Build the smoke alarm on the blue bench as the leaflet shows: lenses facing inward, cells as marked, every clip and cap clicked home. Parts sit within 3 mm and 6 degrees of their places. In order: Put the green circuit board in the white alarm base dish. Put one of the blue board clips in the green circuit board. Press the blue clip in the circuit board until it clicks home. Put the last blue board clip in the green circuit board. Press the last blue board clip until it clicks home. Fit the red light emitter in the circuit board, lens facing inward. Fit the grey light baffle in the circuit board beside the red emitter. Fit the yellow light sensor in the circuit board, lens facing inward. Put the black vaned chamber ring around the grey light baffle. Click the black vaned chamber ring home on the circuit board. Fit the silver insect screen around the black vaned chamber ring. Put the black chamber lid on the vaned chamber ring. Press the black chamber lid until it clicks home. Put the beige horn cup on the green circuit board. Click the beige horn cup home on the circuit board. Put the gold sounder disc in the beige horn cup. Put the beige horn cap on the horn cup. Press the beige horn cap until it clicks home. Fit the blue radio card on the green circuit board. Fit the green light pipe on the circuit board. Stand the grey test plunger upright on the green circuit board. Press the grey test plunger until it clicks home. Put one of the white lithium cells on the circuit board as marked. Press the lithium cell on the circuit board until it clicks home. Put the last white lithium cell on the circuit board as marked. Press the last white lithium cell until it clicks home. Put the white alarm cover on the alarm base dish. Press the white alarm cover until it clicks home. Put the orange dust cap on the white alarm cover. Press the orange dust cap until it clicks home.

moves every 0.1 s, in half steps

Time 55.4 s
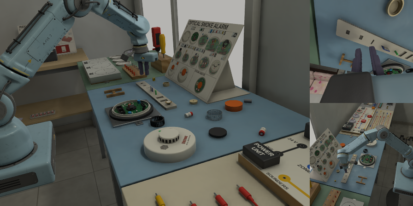C522 R478581529500600499587499451018e431497470

R519506543500428500500
R517508544502426501500
R519508543503426500500
R520508544501426498500
R519510543501428498500
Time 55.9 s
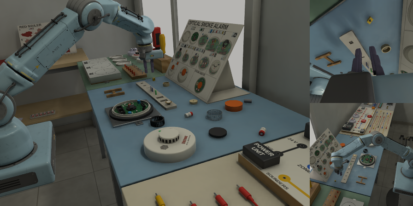C522 R483583541501600499598499518018e437508477

R519514543500426500500
R518516540500426500500
R516520539501430498500
R510522527501446498500
R507522515500462500500
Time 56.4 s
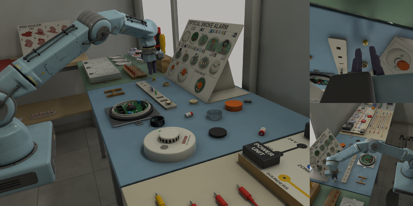C522 R487588550502600499571499570018e440521485

R504516505502480501500
R502510501
hold
R499502502
hold
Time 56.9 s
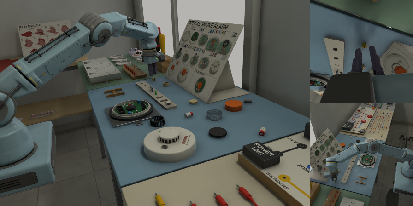C522 R487590551501600500567499574018e441523485

hold
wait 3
R501510498
R501520498
R500524500
R502520501
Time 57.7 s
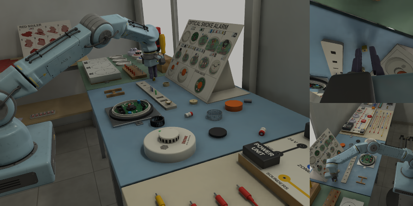C522 R487593551501600500567499574018e442524485

R502512501
R502506501
hold
R500500500500500500491
hold
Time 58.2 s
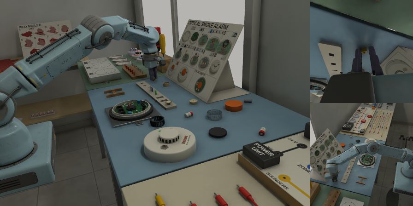C522 R488595551501600500567499574013e442526485

hold
R500500500500500500496
hold
hold
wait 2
R501480498500514500500
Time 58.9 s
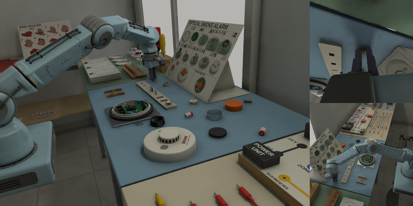C522 R487595551501600500567499574011e442525485

R499460494500532500500
R495450479500550500500e494462481
R492452463499564502500e494448467
R490462446499570502500
R485478438500570500500
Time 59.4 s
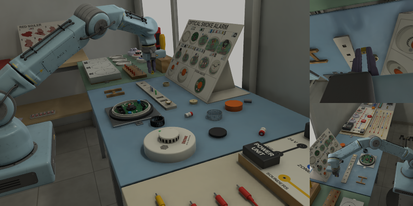C522 R486583544501600500594499535011e440514479

R486492433497572500500
R486496433499572502500
R486498433500570500500
R487498432500570500500
R486498433499570502500
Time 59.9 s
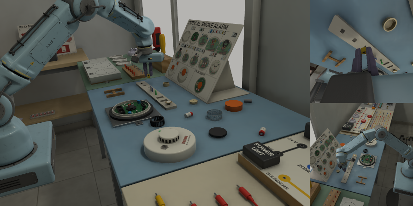C522 R482582525501600500595499469011e435499467

R487498432499572502500
R487498432500572500500
R487500432500572500500
R487498432500572500500
R487498432499570502500
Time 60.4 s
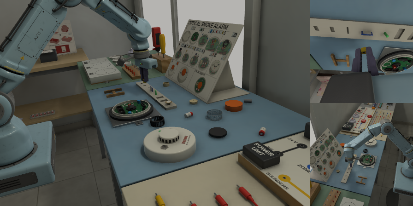C522 R479582507500600501555500416011e428488459

R486498433499572502500
R486498433500570500500
R486498431498570499500
R487498432499570502500e477478476
R486500433500572500500e477478476
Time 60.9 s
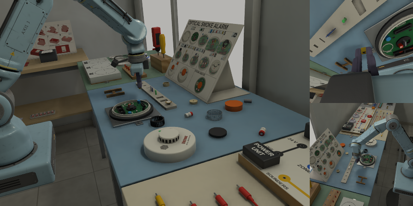C522 R475581488500600501491501400011e421481453

R487498432500572500500
R486498433500570500500
R487500432499570502500
R487500432500570500500
R488502435498570499500
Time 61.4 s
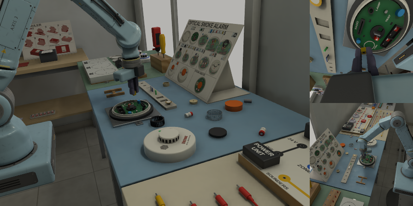C522 R471581470501600501431501427011e414475448

R487508439498566499500
R488514447499560502500
R494518464500544500500
R497520483500526500500
R499516494
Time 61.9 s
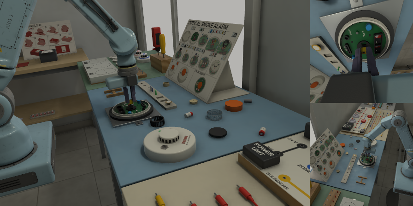C522 R469585458501600500406501467011e413475447

R500510500500502500500
hold
hold
hold
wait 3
R500510500
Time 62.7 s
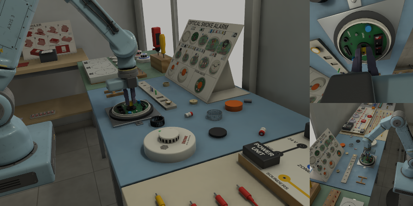C522 R469586458501600500405501467011e414475447

R500518500
R500518500
R500512500502498501500
R500508500
R500508500500500500500
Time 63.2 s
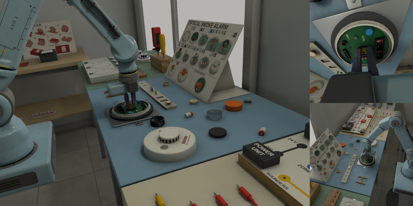C522 R469590458501600501406501467011e417477448

R500504500
hold
hold
R500502500500500500510
R500502500500500500506
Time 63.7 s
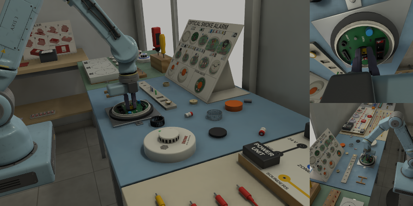C522 R469591458501600501406501467016e417477448

hold
hold
R503488500500496500500
R507468497500490500500
R524460483500474500537
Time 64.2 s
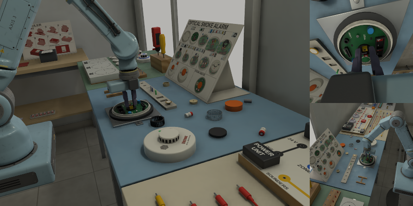C522 R470586458501600501408501461017e416476447

R555466458500450500500
R575484440500436500500
R581498435500432500500
R570508444498440499500
R556516456498452499500
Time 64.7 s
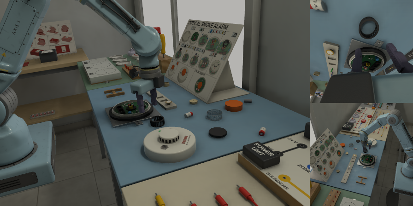C522 R489584443501600500442500418054e425480437

R537520472498464499500
R519524484500478500500
R506520495500490500500
R501512498
hold
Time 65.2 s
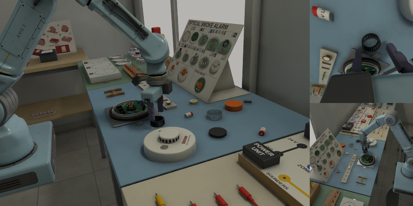C522 R493589440500600499455500411054e431484434

R500502500
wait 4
R500500500500498500500
hold
hold
R500510500
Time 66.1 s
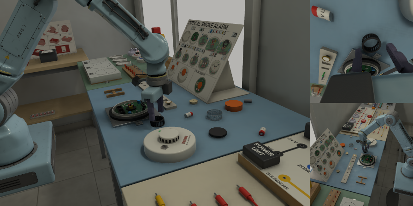C522 R493589440501600499455500411054e431484434

R498520499
R498524499
R500520500
R500514500
hold
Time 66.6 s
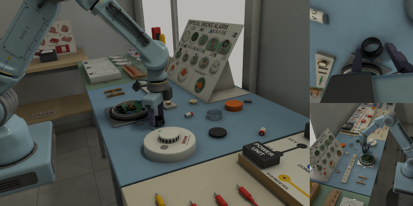C522 R493594439501600499455500411054e434486434

hold
R500500500501500498488
hold
R498500499500500500500
hold
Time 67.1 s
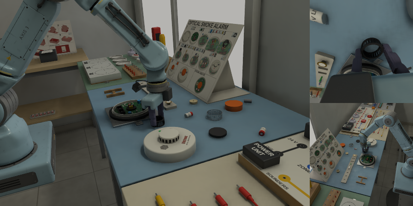C522 R492594439501600500455500411046e434486434

R500500500
R500500500500500500494
hold
R500500500
hold
hold
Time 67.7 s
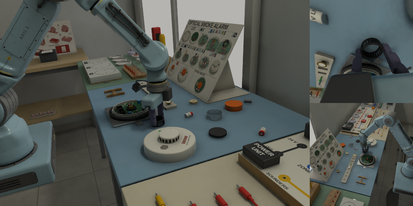C522 R492594439501600500455500411045e434486434

R499480502500494500500
R493458507500488500500
R474442526500478500500
R454446551500468500500
R438460566500464500500
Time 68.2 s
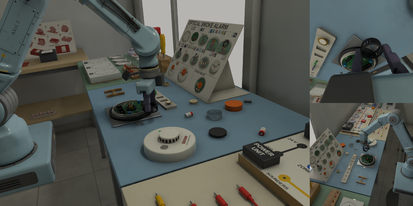C522 R485583447501600500473500404045e425480434

R430480573500464500500
R434496571500466500500
R436500569500466500500
R446506558500472500500
R461514541500480500500
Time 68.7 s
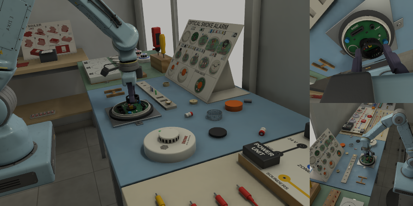C522 R469582464502600500502500400045e415474440

R478518524500488500500
R490520510500492500500
R499516502
R500508500
R500502500
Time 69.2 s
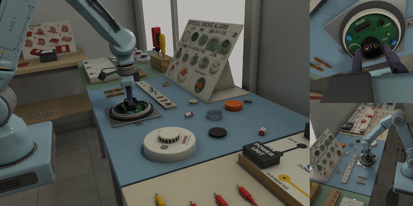C522 R467586467502600500507500400045e416475442

hold
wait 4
R500508500500500503500
R500516500
R501516498
R500510500
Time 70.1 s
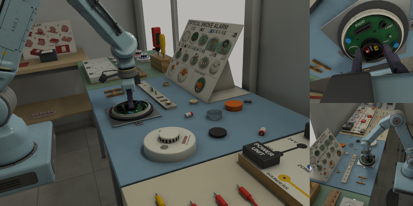C522 R467589466500600500507500400045e418476442

R500508500
R500506500e505504493
Re503502492
hold
hold
hold
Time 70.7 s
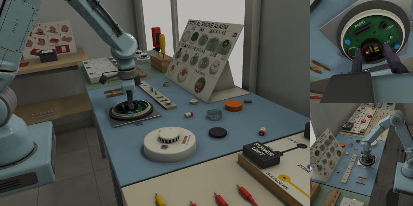C522 R467589466501600500507500400045e419477441

R500502500500500500510
R500502500500500500506
hold
hold
R499492502
R500478503
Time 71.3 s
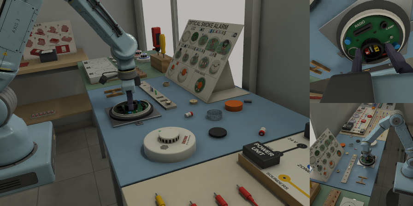C522 R467589467501600500507500400051e419477441

R502476501
R500486497500502500500
R500498493
R500502490500504500500
R500502490
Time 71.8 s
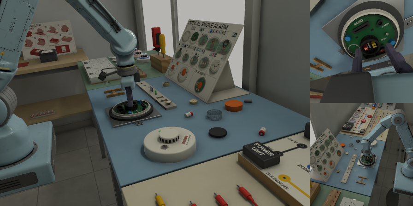C522 R467586465501600500505500400051e417476440

hold
hold
R500500500500500500480
hold
hold
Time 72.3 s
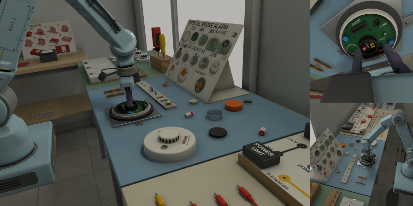C522 R467586465501600500505500400043e417475440

hold
hold
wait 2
R500504500
R500510500
R500516500
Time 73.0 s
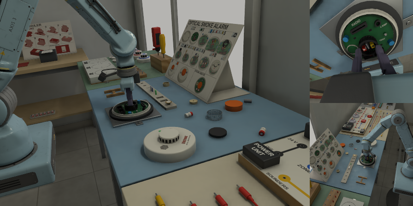C522 R467587465501600500505500400031e417476440

R500518500
R500528500
R500534500
R500534500
hold
hold
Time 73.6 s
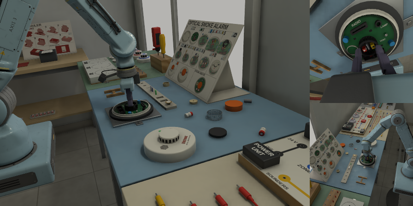C522 R467587465502600499505499400031e418476441

R501512498
R507492497502498501526
R535472488502496501500
R567462479500492500500
R590476471500490500500
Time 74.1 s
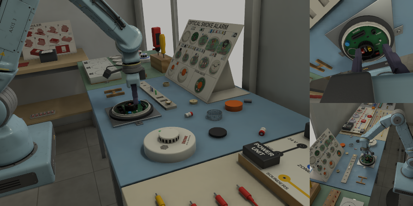C522 R474583462501600500508499400053e419477439

R597494468500488500500
R599502468500488500500
R599504468500490500500
R600504466501490498500
R599504468501490498500
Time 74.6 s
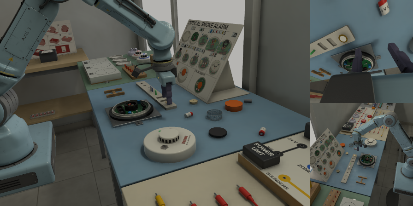C522 R501582454501600499518499402057e435487434

R598504469500490500500
R599506468500490500500
R594508469501490498500
R587508471500490497500
R571514477498492499500
